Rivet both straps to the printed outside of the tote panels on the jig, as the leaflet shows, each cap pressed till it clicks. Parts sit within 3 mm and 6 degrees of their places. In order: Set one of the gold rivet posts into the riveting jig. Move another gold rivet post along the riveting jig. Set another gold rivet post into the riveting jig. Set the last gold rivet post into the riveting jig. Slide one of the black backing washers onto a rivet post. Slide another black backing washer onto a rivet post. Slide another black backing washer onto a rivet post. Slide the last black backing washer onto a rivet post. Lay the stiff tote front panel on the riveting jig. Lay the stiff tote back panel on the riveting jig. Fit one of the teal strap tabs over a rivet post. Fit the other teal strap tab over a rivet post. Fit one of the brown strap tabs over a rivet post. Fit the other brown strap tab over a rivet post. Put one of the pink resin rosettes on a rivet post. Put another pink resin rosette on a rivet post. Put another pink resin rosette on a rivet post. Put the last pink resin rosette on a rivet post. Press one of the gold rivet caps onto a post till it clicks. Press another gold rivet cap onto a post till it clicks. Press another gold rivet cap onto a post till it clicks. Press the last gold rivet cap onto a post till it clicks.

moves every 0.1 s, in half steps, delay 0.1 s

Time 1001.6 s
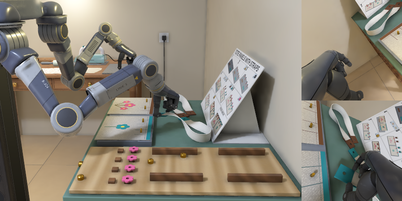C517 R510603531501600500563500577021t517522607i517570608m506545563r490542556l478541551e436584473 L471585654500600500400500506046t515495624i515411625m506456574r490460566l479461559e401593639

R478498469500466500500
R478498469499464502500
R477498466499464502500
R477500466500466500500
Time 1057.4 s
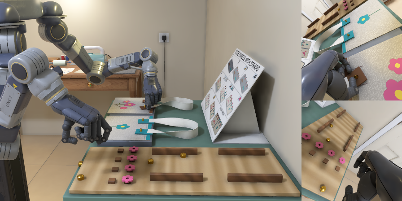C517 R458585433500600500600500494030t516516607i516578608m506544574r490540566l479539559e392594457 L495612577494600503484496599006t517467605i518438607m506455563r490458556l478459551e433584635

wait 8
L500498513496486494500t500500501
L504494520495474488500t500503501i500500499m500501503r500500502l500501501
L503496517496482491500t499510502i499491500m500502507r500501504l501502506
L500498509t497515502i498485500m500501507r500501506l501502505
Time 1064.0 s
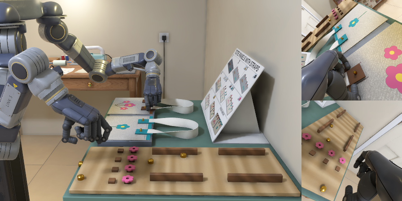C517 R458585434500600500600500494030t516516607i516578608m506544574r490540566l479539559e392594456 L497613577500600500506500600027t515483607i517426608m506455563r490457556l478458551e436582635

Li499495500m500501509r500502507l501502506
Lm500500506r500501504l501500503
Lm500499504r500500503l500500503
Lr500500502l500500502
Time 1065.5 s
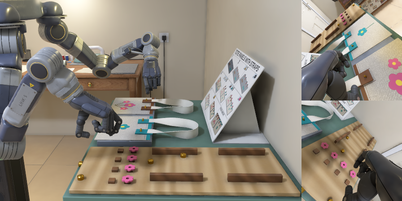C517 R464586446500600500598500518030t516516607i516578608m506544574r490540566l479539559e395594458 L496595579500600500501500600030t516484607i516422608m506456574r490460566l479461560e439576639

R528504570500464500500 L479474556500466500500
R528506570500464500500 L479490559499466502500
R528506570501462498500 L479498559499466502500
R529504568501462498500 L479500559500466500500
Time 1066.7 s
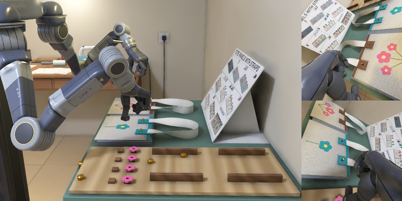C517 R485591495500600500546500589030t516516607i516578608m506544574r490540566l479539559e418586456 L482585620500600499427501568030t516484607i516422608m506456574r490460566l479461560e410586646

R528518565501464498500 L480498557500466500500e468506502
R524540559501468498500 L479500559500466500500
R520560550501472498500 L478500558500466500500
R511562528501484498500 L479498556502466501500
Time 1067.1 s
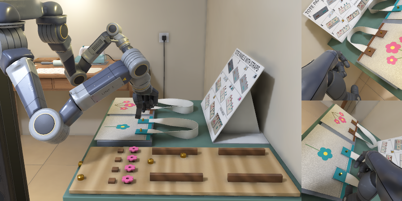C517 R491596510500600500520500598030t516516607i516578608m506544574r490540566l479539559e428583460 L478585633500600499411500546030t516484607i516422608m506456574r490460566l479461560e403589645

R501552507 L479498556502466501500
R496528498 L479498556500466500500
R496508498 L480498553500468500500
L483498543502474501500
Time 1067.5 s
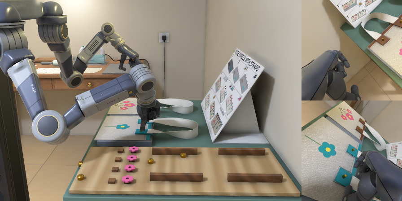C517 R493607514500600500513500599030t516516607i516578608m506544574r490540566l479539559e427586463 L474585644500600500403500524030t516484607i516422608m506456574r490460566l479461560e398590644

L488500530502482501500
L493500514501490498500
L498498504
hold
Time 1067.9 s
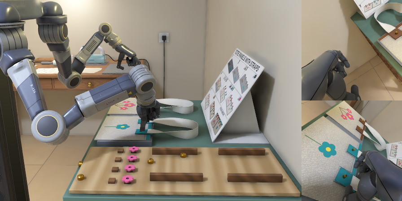C517 R493607514500600500513500599030t516516607i516578608m506544574r490540566l479539559e427586463 L471585653500600500400500506030t516484607i516422608m506456574r490460566l479461560e396591643

hold
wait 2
R499500497
R500500496
hold
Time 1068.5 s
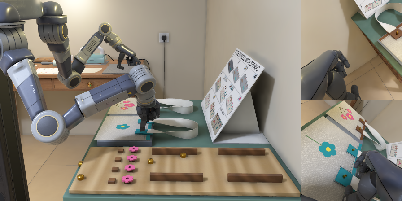C517 R493607514501600500513500599030t516516607i516578608m506544574r490540566l479539559e427586463 L471585653500600500400500506030t516484607i516422608m506456574r490460566l479461560e396591643

hold
hold
R498510499
R498522499500498500500
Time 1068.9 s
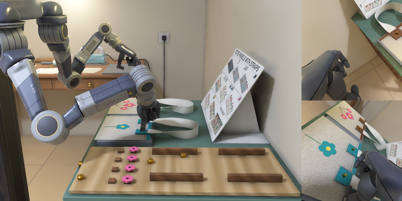C517 R493608514501600500513500599030t516516607i516578608m506544574r490540566l479539559e427586463 L471585653501600500400500506030t516484607i516422608m506456574r490460566l479461560e396591643

R497524501
R497522501
R496512498
hold
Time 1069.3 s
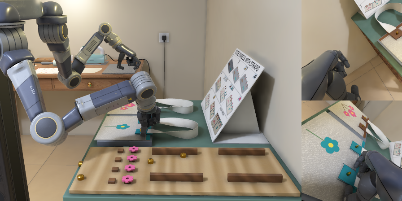C517 R493613514500600500512500599030t516516607i516578608m506544574r490540566l479539559e425587464 L471585653500600500400500506030t516484607i516422608m506456574r490460566l479461560e396591643

hold
Rt501503500i500496500
Rt501505500i500495500
Ri501495500
Rt501504500i501495500
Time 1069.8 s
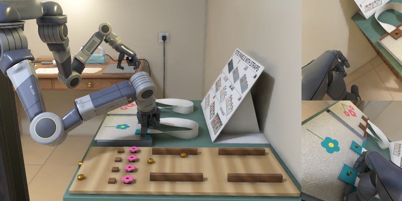C517 R493613514500600500512500599026t516519607i516575608m506544574r490540566l479539559e425587464 L471585653501600500400501506030t516484607i516422608m506456574r490460566l479461560e396591643

Ri501495500
Ri500495500
Rt500498500i500499500
Rt499501499i500498499m500500498r500501499l500501499
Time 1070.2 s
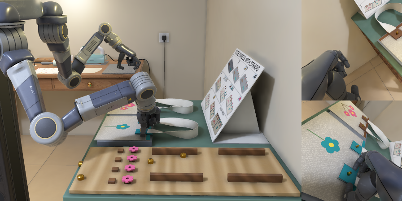C517 R493613514500600500512500599021t517522607i517571608m506544574r490540566l479539559e425587464 L471585653500600500400501506030t516484607i516422608m506456574r490460566l479461560e396591643

R498500499500498500500m500500497r500500497l500500498
R499500502500490500500t500504499i501496499m500500497l501500497
R500500504500482500500m500500497r500500497l501500497
R498500504500480500500t501504499i501495499m500500497r500500497
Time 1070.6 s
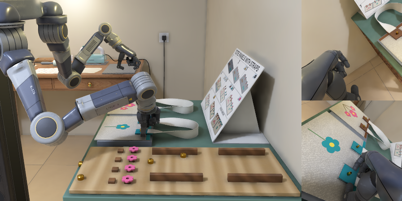C517 R493613514500600500509500600021t516522606i517570607m506544572r490540563l479539557e426587464 L471585653501600500400501506030t516484607i516422608m506456574r490460566l479461560e396591643

R498500504500482500500t500505499m500500497r500500497l500500498e516486495
Rm500500497r500500497l500500498
R498500499
R496500498500508500500t500504499m500500497r500501498l500501498
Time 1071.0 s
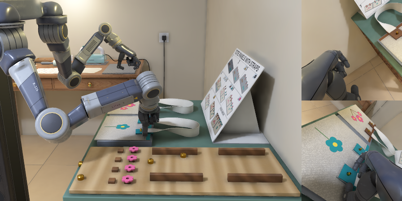C517 R493613515500600500497500600020t517522607i517570607m506544568r490540560l479539554e429584463 L471585653501600500400501506030t516484607i516422608m506456574r490460566l479461560e396591643

R497500496500516500500
Rm500500497r499501498l500501498
hold
hold
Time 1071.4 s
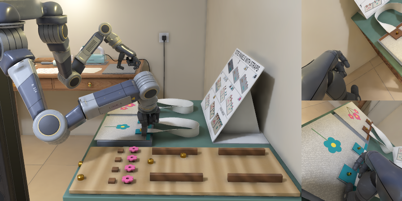C517 R493613514500600500503500600020t517522607i517570608m506544565r490541558l479540552e427585463 L471585653501600500400501506030t516484607i516422608m506456574r490460566l479461560e396591643

Rm500501499r500501499l500501499
Rt500503499i500496499
Rt500501500i500499500m500500501
Rt500499500i500501500m500499501r500499501l500499501
Rt500497500i500502500
Rt499496500i500503500
Rt499495500i500505500
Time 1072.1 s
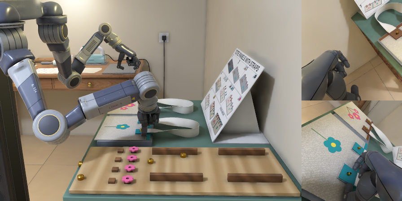C517 R493613514500600500504500600023t517520607i517572607m506544564r490541557l478541552e427585463 L471585653500600500400500506030t516484607i516422608m506456574r490460566l479461560e396591643

Ri499507500m500499504r500500502l501499503
Rt499497500i499507500m500500506r500501505
Rt500498500i498504500m500499507r500500505
Ri499500500m500500506l500501504
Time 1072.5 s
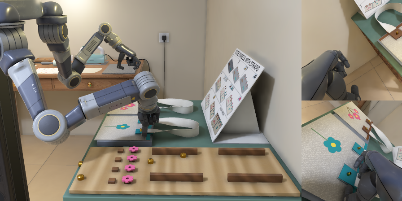C517 R493613514500600500504500600029t515516607i516578607m506543568r490541560l478540554e427585463 L471585653501600500400501506030t516484607i516422608m506456574r490460566l479461560e396591643

Rr500500502l500500503
Rm500501502r500500502l500500503
Ri500499500r500500502
Rt501499500i500499500m500500501r500500502
Rr500500502l501500501
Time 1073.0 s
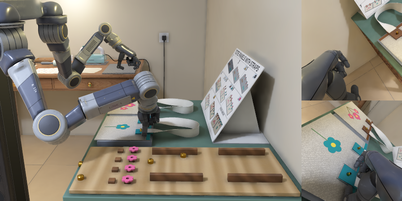C517 R493613514500600500504500600030t515516607i516579607m506544574r490541564l478540558e427585463 L471585653501600500400501506030t516484607i516422608m506456574r490460566l479461560e396591643

R498496499
R497480496500502500500
R496462489501506498500t500503499i500496500
R491460464501516498500t500505499i500495500
R483468440502526501500i500495500
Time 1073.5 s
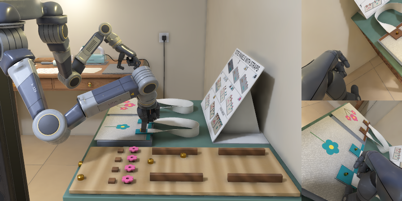C517 R492607512501600500507500600028t516517607i516576607m506543574r490541566l479540559e428585462 L471585653500600500400500506030t516484607i516422608m506456574r490460566l479461560e396591643

R480480428502530501500t500501500i500499500
R481490426500532500500t500503500i500498499m500500498r500500498l500500499
R483496427499532502500t500500501i500499500m500501500r500499500l500499500e456512485
R482500428499532502500t500501500i500497500m500500499r500500499e457510488
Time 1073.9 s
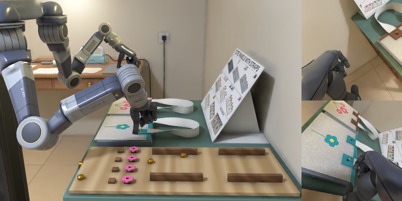C517 R489604496501600501531499595022t516521606i517572607m506543573r490541565l479540559e419588459 L471585653501600500400501506030t516484607i516422608m506456574r490460566l479461560e396591643

R482504428500532500500t501501500i500500501m500500501r500500501
R484506434500528500500t500502499i500499500
R488512452498520499500t500501500i500501500
R492518471498512499500
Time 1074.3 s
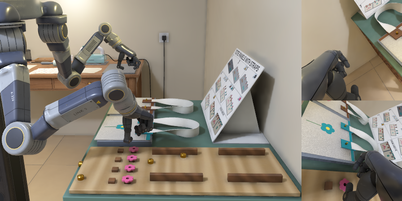C517 R485605481501600501552499586020t517522606i517571608m506543574r490540566l479539559e409591458 L471585653501600500400501506030t516484607i516422608m506456574r490460566l479461560e396591643

R495512488499506502500
hold
hold
R500510500500498500500
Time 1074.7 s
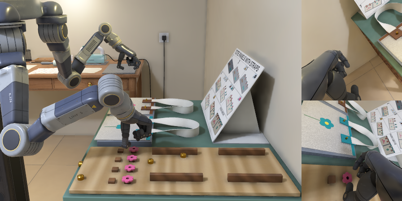C517 R485607479500600500555500583020t516522606i517572607m506544574r490540566l479539559e407592459 L471585653500600500400500506030t516484607i516422608m506456574r490460566l479461560e396591643

R502522501
R500524500501498498500
R497520501
R497512501
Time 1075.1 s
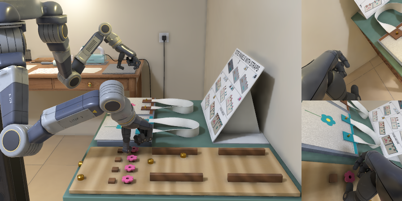C517 R485612479500600500554499584020t516522606i517572607m506544574r490540566l479539559e406593460 L471585653500600500400500506030t516484607i516422608m506456574r490460566l479461560e396591643

hold
hold
Rt501504500i500496500
Rt501505500i501495500
Ri501495500
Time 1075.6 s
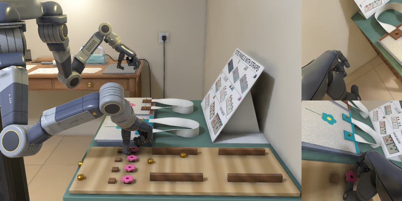C517 R485613479501600501554499584018t517524606i517570608m506544574r490540566l479539559e405594461 L471585653500600500400500506030t516484607i516422608m506456574r490460566l479461560e396591643

Ri500495500
Rt500499499i500498499
Rt500501498i501497498m500500497r500500497l500501498
Rl501500497
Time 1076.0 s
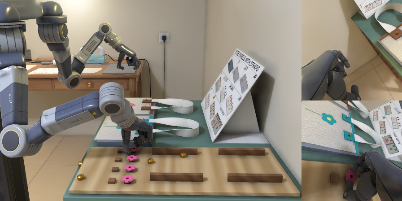C517 R485612479501600501554499584015t517525606i517567607m506543574r490540566l479539559e405594461 L471585653501600500400501506030t516484607i516422608m506456574r490460566l479461560e396591643

Rt500504499i500497499m500500497r500500497l501500497
Rt500504499i500496499m500500497r500500497l501500498
Rt500504499m500500497r500500497l500500498
Ri501495499m500500497r500500497l500500498
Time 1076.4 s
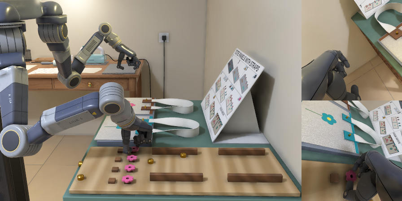C517 R485612479501600501554499584015t517526606i517567607m506544570r490540562l479539556e405594460 L471585653501600500400501506030t516484607i516422608m506456574r490460566l479461560e396591643

R500496500
R500476504m500500497r500501497l500501498
R499454515
R502452550m500500497l500501498
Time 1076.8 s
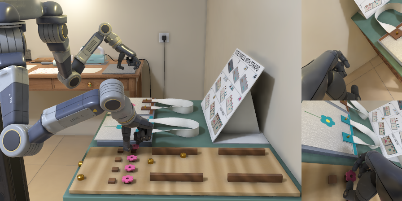C517 R486609480501600500554499584014t517526606i518567608m506544566r491541558l479540553e406593460 L471585653500600500400500506030t516484607i516422608m506456574r490460566l479461560e396591643

R507464584r499501498
R510478601e530496511
R510490606m500501499r499501499l500501499
R508496605500500500500
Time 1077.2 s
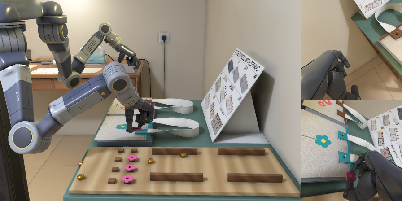C517 R487602496500600500554500584014t517526606i518567608m506544564r490541557l478540552e412592461 L471585653501600500400500506030t516484607i516422608m506456574r490460566l479461560e396591643

R507498606
R508500605
R508500605
R510498606
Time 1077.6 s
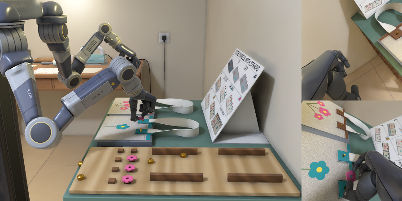C517 R489602523500600500554500584015t517526606i518567608m506545563r490542556l478541551e420591466 L471585653500600500400500506030t516484607i516422608m506456574r490460566l479461560e396591643

R510498606e550482529
R508500605e551480532
R509500603
R509498603
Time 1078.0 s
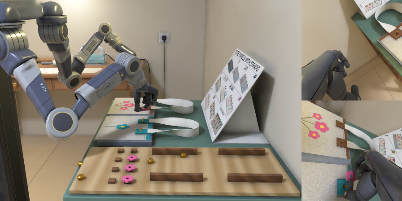C517 R492602547500600500554500584015t517526606i518567608m506545563r490542556l478541551e431587473 L471585653500600500400500506030t516484607i516422608m506456574r490460566l479461560e396591643

R509498603
R509500603
R509500603
R511498604
